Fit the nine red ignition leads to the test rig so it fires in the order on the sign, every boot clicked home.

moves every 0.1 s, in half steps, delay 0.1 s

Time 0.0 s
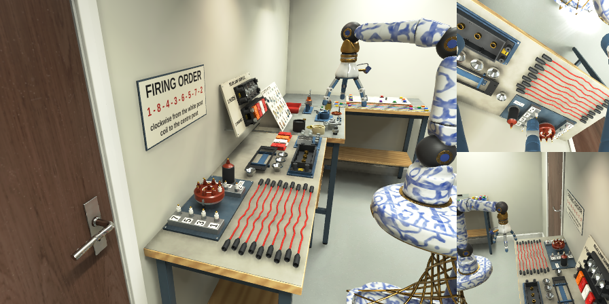C522 R614565547499600500472500404142t500418647i571541647m429541647e669512488

hold
R500496500t500506500i495497500m505497500
R500494500t500512500i490494500m510494500
R500494500i490494500m510494500
Rt500509499i491495499m509495499
Rt500506500i491495500m509495500
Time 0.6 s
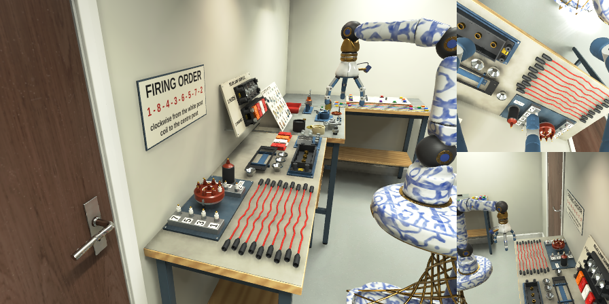C522 R614564547499600501472500404124t500429647i561535647m439535647e669512488

Rt500506500i490495500m510495500
Rt500506500i490494500m510494500
R500498500t500507500i490494500m510494500
R500488500t500507500i490494500m510494500e500488500
R500472500t500508500i490494500m510494500e500472500
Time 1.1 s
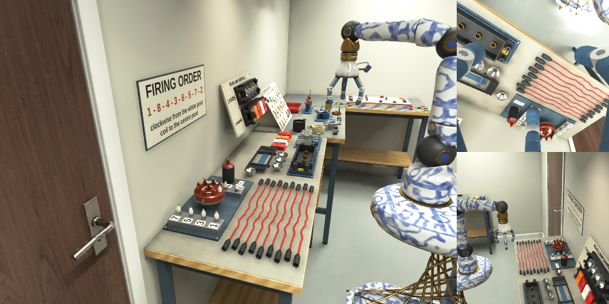C522 R614564547499600500472500404097t500439647i547527647m453527647e669512488

R500456500t500508500i490494500m510494500e500460500
R500446500t500509500i490494500m510494500e498456499
R500448500t500509500i489494500m511494500e498456499
R500454500t500509500i489494500m511494500e500456500
R500456500t500512500i489494500m511494500e500456500
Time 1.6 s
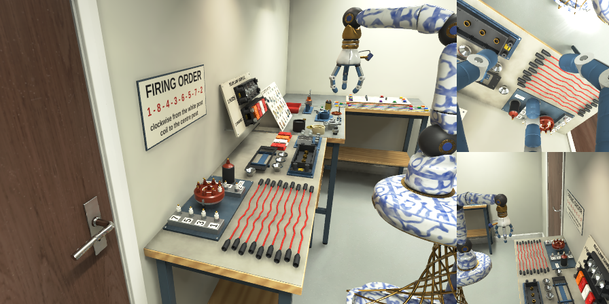C522 R614552547499600501472500404066t500452647i532519647m468519647e669503488

R500456500t500512500i489494500m511494500e500456500
R500464500t500512500i495497500m505497500e502456501
R500478500t500512500i495497500m505497500e502464501
Rt500512500
Rt500505498i491495497m509495497
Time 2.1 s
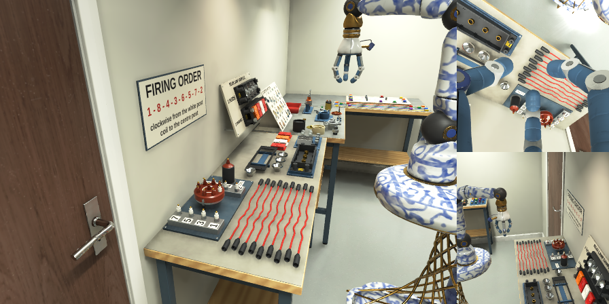C522 R614544547499600500472500404037t500470647i522513647m478513647e669492488

R500500500t500516493i477486487m523486487
Rt500502499i499499499m501499499
Rt500510497i491495495m509495495
Rt500495504i513508506m487508506 B502503499
Rt500497503 B507512498
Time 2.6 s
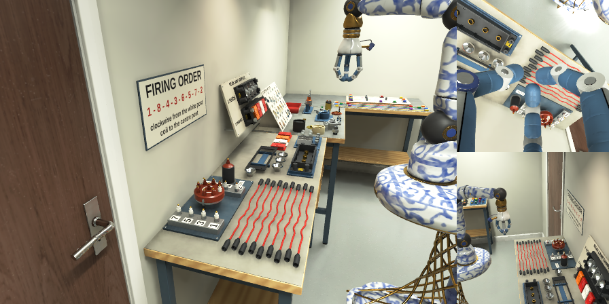C522 R614544547499600500472500404011t500482643i510506642m490506642e669492488

B514523497
B521535495
B526544493
B530551492
B532555491
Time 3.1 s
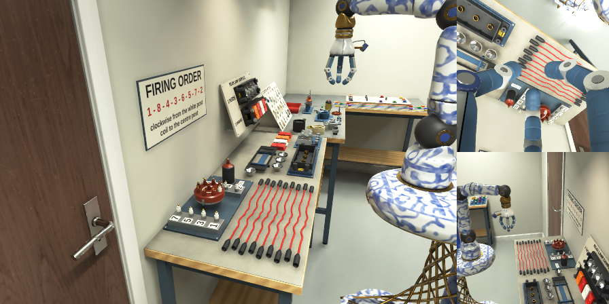C522 R602544535499600500470500405030t500477647i520511646m480511646e658492478

B534556491
B533555491
B531551492
B526544493
B521535495
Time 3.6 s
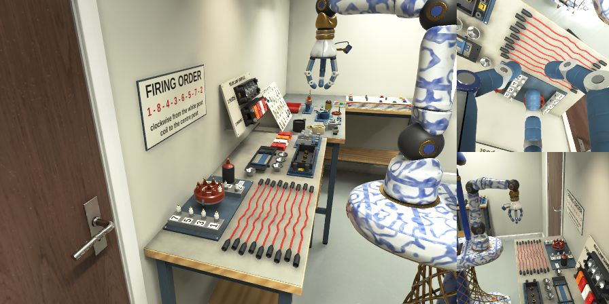C522 R579544516499600501467500406030t500477647i520512646m480512646e634492457

B514524496
B507512498
hold
hold
hold
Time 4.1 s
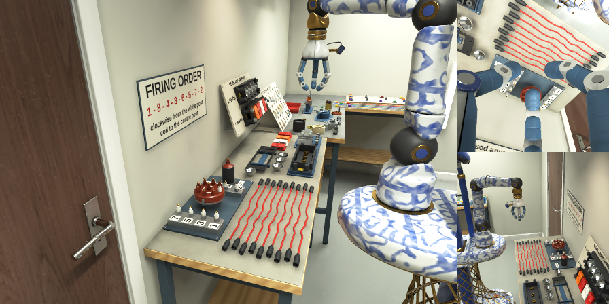C522 R572544510499600501466500406030t500477647i520512646m480512646e624492449

hold
hold
hold
R498510499502500499500
R496522501507500498500
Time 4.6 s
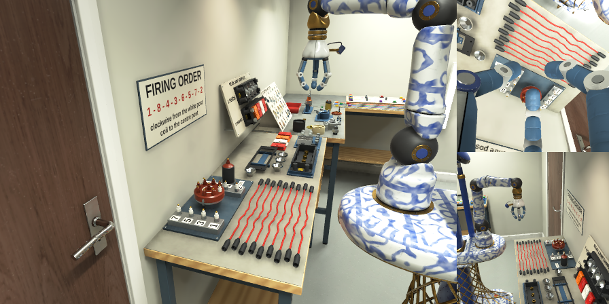C522 R572544511499600501466500406030t500477647i520512646m480512646e624492449

R493544502511500497500
R491564504514500496500
R482584505519500493500
R474596509521500491500
R466600511523500492500
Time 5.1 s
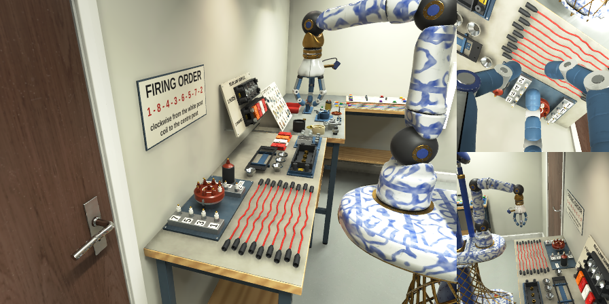C522 R569560512504599513467513407030t500477647i520512646m480512646e625492449

R465598513523500492500
R474596509523500492500
R491596504523500494500
R512596495523500494500
R528596489523500494500
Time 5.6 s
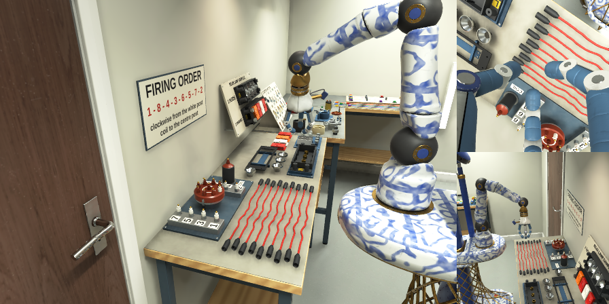C522 R564585515511594532468534411030t500477647i520512646m480512646e614492449

R537598486523500492500
R540598484523500492500
R539600486523500492500
R536600490523500494500
R527600493523500492500
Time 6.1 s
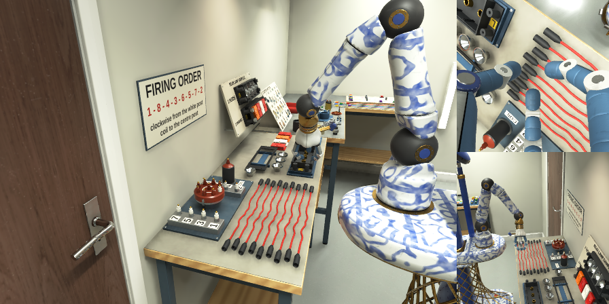C522 R573611512518585550471553420030t500477647i520512646m480512646e603494448

R520600495523500492500e347572452
R512592501521500493500
R511580505518500497500
R510556507511500497500
R509536507507500498500
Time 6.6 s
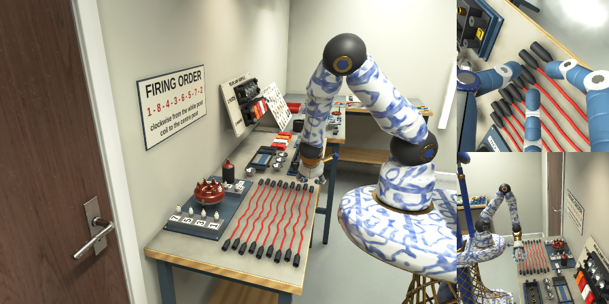C522 R577634512523574564475568430030t500477647i520512646m480512646e568514436

hold
R501504502
R500500500
hold
R500500500
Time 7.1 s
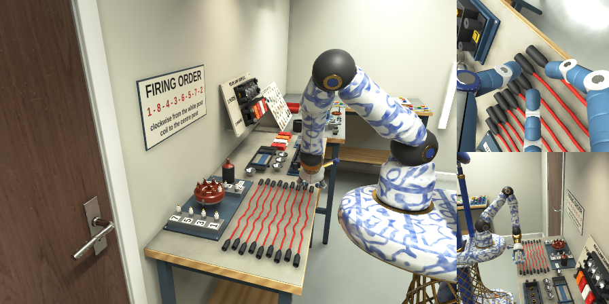C522 R578637513523572565476569432030t500477647i520512646m480512646e561522432

R504506509499500502500
R509514519
R518526530498502501500
R525534536496502501500
R524536534
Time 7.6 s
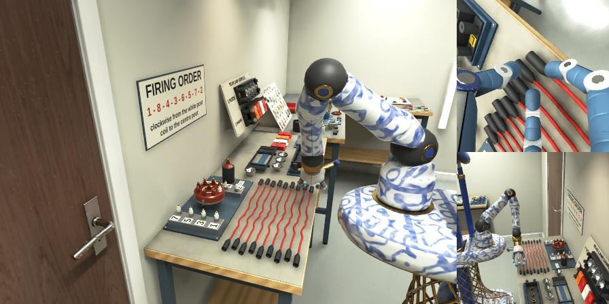C522 R581642517523573564475568431030t500477647i520512646m480512646e557527433

R514532523498500501500
R506528510
R503524505
R501520502
R502514501m501501501
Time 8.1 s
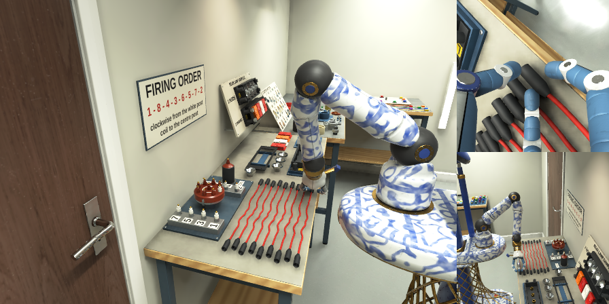C522 R583649522523574563474567431030t500477647i520512646m479510646e554530450

R500506500
hold
hold
R501504502m500503500
R501506502
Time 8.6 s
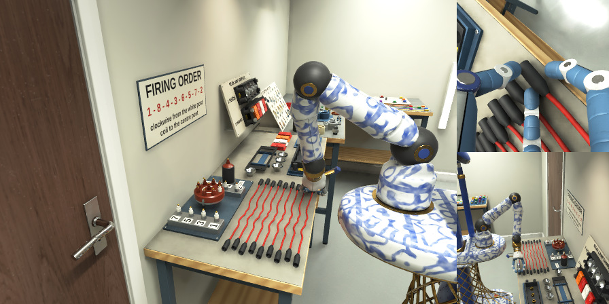C522 R583650522522574563474567430029t500477647i520512646m481509646e554531452

hold
Rm499505501
hold
Rm499506502
Rt500507499i493496500m507499501
Rt500507500i489494500m513498501
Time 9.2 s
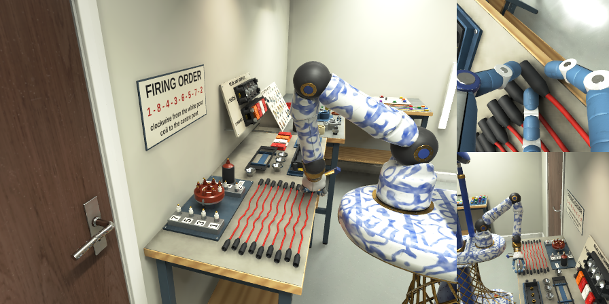C522 R583651522522574563474567430028t500477647i520511646m481509646e554531452

Rm514499501
Rm515501500
R499502502t500501500m512503499
Rm509506498
Rm504510496
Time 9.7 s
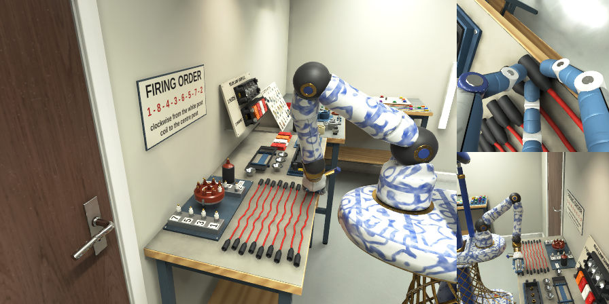C522 R583651522523574563474567430015t500484647i518507649m490504648e554531452

Rm496516498
Rm495516498
Rm495515498
Rt500501500m493514500
hold
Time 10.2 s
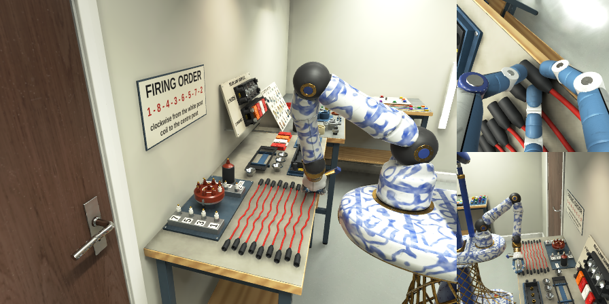C522 R584651522523574563474567431017t500484647i517507649m487510644e554531452

Rm501495503
Rm508489501
Rt500493499i503504497m495500503
Rt500491499i504506497m493504502
Rt500491499i504508496m491507501
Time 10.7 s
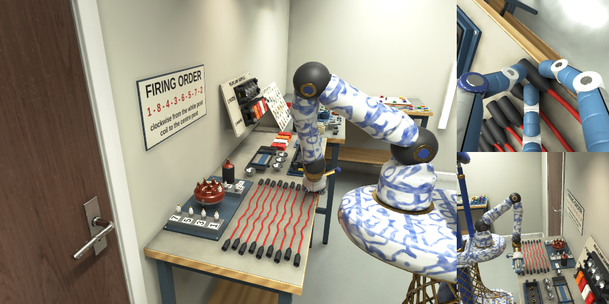C522 R584651522523574563474567430017t500483647i517506648m487505646e554531452

Rt500496500i503506498m491508501
Rt500500501i502503500m492508502
Ri500499502m492509502
Rt500502500
Rm493509503
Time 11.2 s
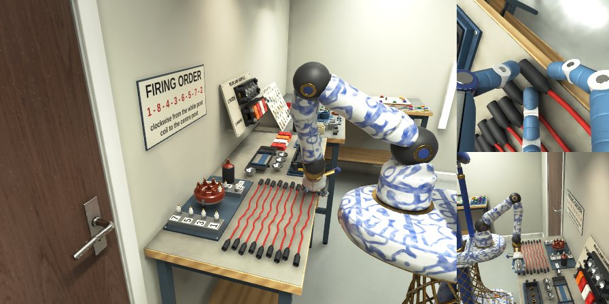C522 R584651522523574563474567431030t500476647i521513646m481508645e554531452

R498496499i499499500m493510503
R497488497
R492474491m494510503
R487460482m497507502
R482458474m502498500e509486409
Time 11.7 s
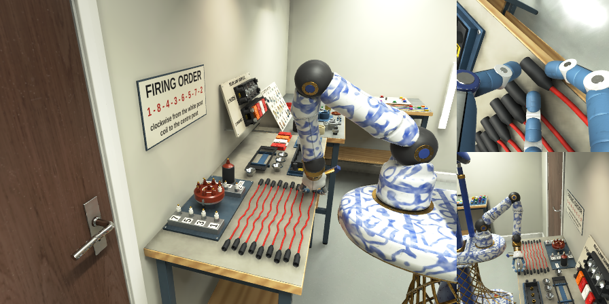C522 R583648521523574563474567430034t500477646i520512647m475516648e555529449

R481462472m505494498e503504395
R479468473m505493498e505510404
R479474477e518486453
R485480481e531458507
R493486488500500500500e528460525
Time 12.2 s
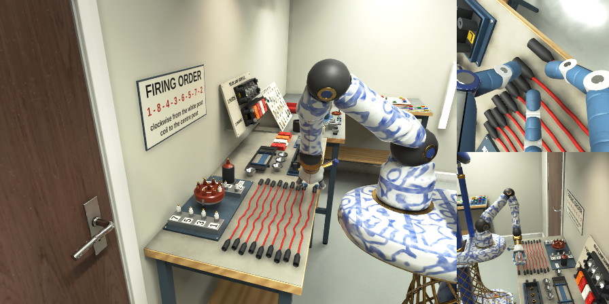C522 R578639514523574563474567430031t500477646i520512647m479512647e558526429

hold
hold
hold
R510506507
R525510515500498500500e474536482
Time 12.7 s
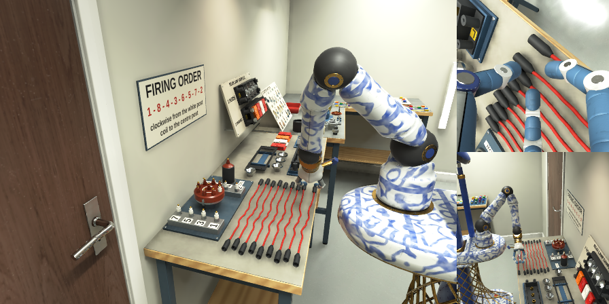C522 R577637513523574563474567430030t500477646i520512647m480512647e561521432

R538520526501498498500
R543528531
R532536534498498501500
R519538528
R508536517
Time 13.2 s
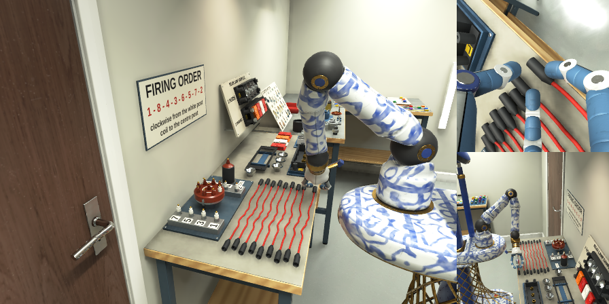C522 R585643519522574563475567430030t500477646i520512647m480512647e558524446

R504532507
R501522502
R502516501m501501500
hold
R500504500
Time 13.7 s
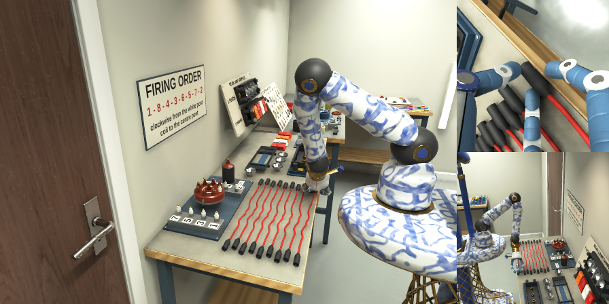C522 R586650522522575563476567430030t500477646i520512647m480510646e555529456

hold
Rm500503501
Rm500504501
R502502501m500505502
R502506501
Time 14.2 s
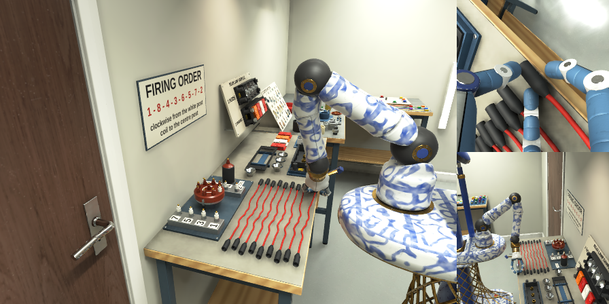C522 R586651521521575563475567430029t500477646i520512647m481509646e555529456

Rm499506502
hold
R502502501m498509503
R502498501
Rm498510503
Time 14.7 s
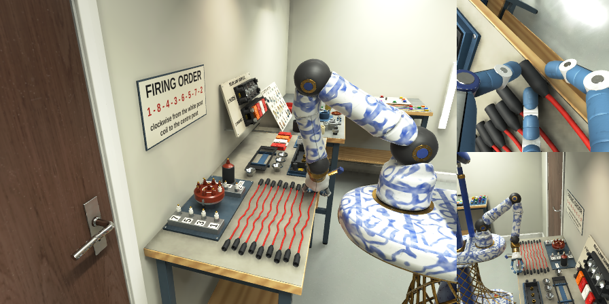C522 R586651521521575563475567430028t500477646i520512647m481508646e555530456

Rm498510502
hold
Rm497510502
Rt500507500i493496500m501501500
Rm508498500
Rm513497501
Rm513498501
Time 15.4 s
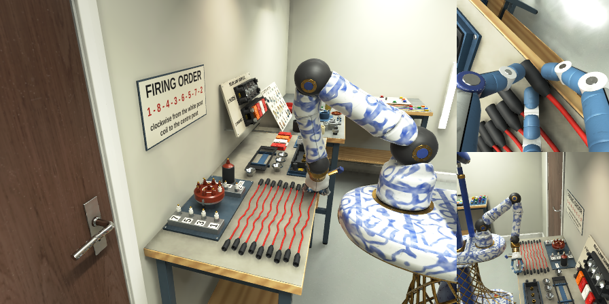C522 R586651521521575563475567430019t500483646i515509647m484508646e555529456

Ri497498499m514499499
Ri493498498m512502498
Ri489498496m509505496
Ri484498494m503509497
Ri480498491m494514498
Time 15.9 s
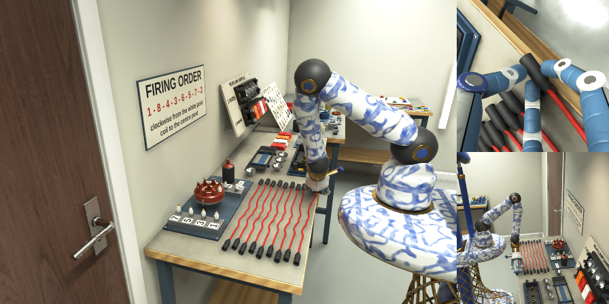C522 R586651521521575563476567430015t500484646i518508648m490505648e555529456

Rm494514498
Rm494514497
hold
hold
hold
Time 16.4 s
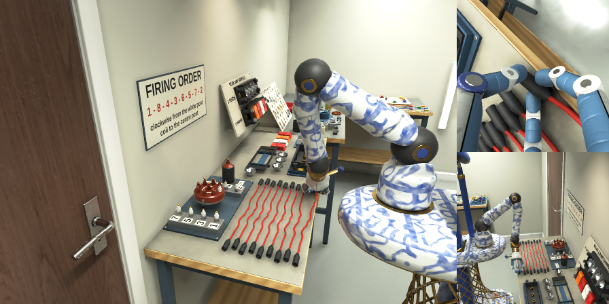C522 R586650522522574563475567430017t500484646i507507644m479513643e555529456

hold
R497496503
R495486505
R488468511500498500500e511478470
R483448516500496500500i495500498m505499500
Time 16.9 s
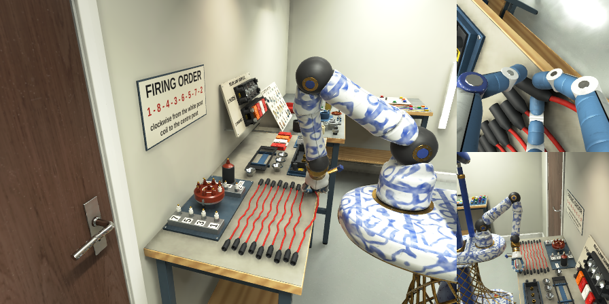C522 R586648522521575563476566429019t500484646i503506642m478521645e556528455

R479424521500492500500i499501500m506493500
R474408526500486500500i501502501m507492500
R471400529498482501500i501503501m507493500
R466402526498478501500i499503500m507494500
R454420514500476500500i496502499m506495501
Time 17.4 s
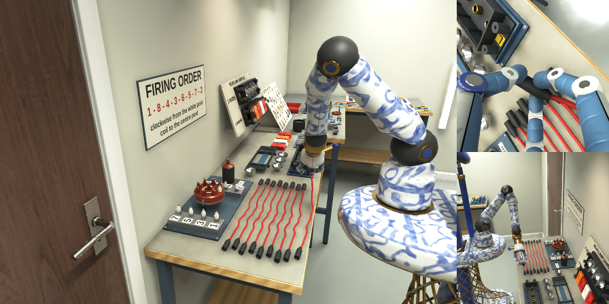C522 R579627528514576563483565426018t500484646i506507643m478517647e566515442

R440440500502476501500
R422468482502476501500
R409492468502476501500
R401506459502476501500
R399512455502476501500e491526452
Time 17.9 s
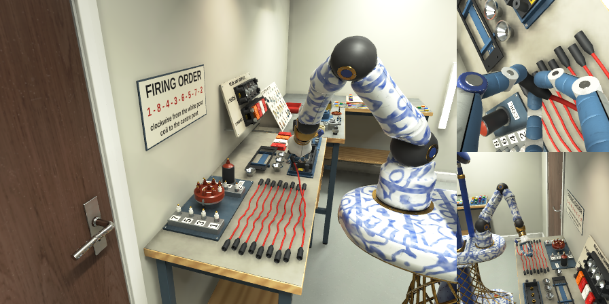C522 R561618525500576565499565424018t500484646i505507643m478516650e569515425

R397514452502476501500
R397514452504476501500
R397514452504476501500
R399512455503476503500
R402514458503476503500
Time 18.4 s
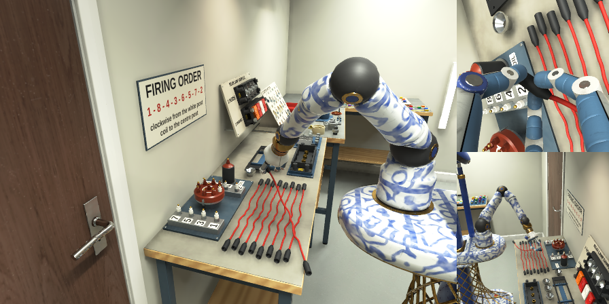C522 R534621513486574566514567427018t500484646i505507643m478516650e565525411

R405518462504476501500
R419522477504478501500
R436528492504482501500
R460526507504488501500
R478520512
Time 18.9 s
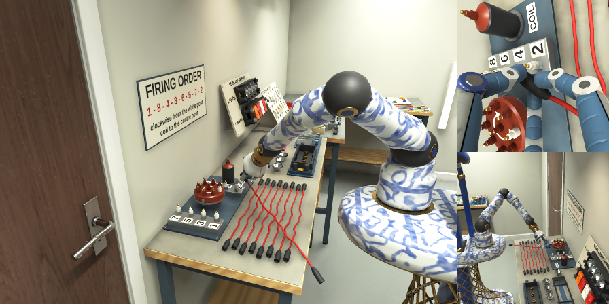C522 R513626507474571565527570434018t500484646i505507643m478515650e561532409

R491510510
R499502504499498502500
hold
hold
R500500500
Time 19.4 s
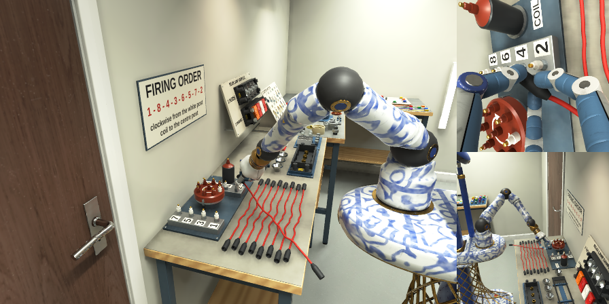C522 R511628508472571565527571435018t500484646i505507643m478515650e559530415

hold
R498502506
R492504521
R484506535
R479508546
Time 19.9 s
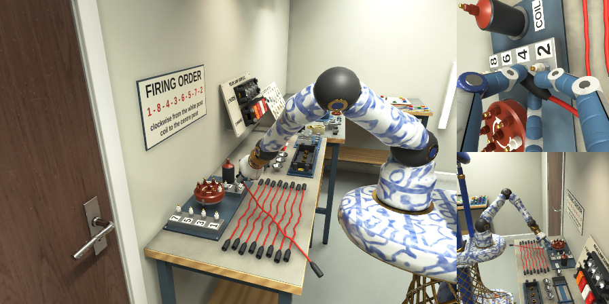C522 R510629511472571565527571435018t500484646i505507643m478515650e558531417

R480510540504500501500
R489516524511500505500
R496520507521500508500e487516511
R499520498526500512500e486528492
R498518491528498512500
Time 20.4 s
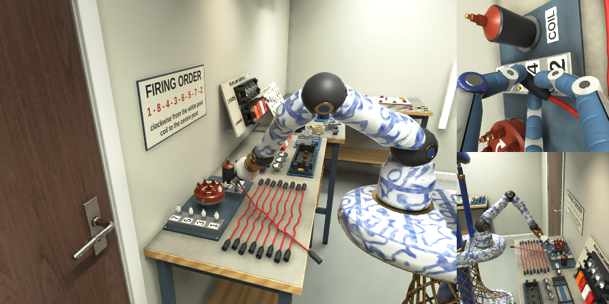C522 R506632518470563572524578442018t500484646i505507643m478515650e554534424

R500516492526498512500
R500514494521500508500
R497508495511500505500i496505500m506498500
R498502499t500501500m506496500
Ri498500499
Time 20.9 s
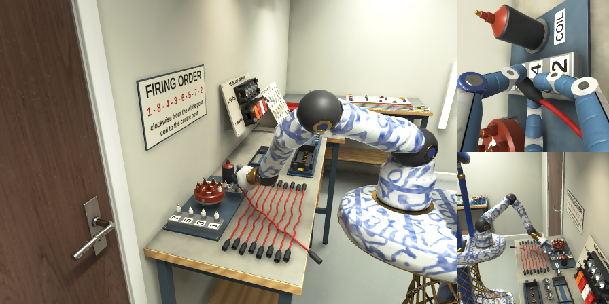C522 R505635516465547581518588456016t500484646i503508643m481514650e551543419

Rm506495500
Ri498498498m506496500
Ri508499504m509493496
Rt500511494i496492497m522486486
Rt500523487i482486486m534480474
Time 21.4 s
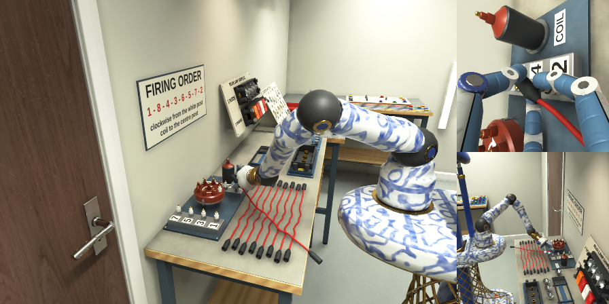C522 R506635516465547581518588456012t500484647i506506644m485510650e551543420

Rt500529481i473483475m537478467
R504498499t500524483i476485476m534482467
R501494498t500521486i477486479m531485472
R498486499t500494504i507504506m499503503
R499474502494502500500t500497504i505502506m502502503
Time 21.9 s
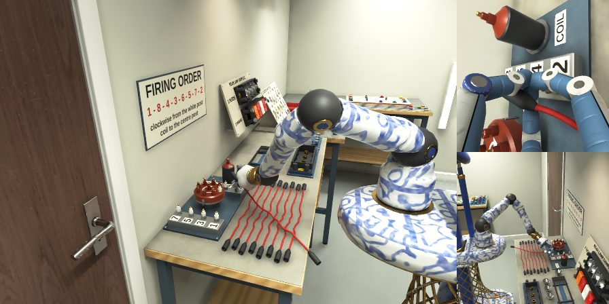C522 R506634516465547581518588456000t500492643i502501641m493501644e551543419

R499464502485502500500t500499503i504502505m503501502
R493460502472504503500t500503501i500500503m505499500
R486458506462508504500t500505500i496498500
R475464514453510503500t500506500m502499499
R465470515447510504500t500506497i492496495m509495494e499498510
